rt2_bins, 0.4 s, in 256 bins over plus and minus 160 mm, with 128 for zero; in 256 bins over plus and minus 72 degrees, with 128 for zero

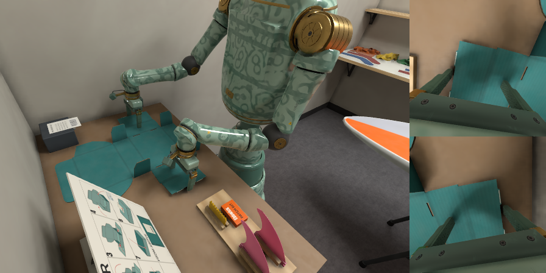R 506 -262 797, 7 5 -100, 24 -97 -4, 110. L 406 162 798, 10 -2 -100, 25 -97 4, 110. Base. Camera 585 665 1422, -36 -69 -62, -91 40 8

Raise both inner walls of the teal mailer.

0 127 133 127 128 128 128 0 130 125 128 128 128 128 0 128 128 128
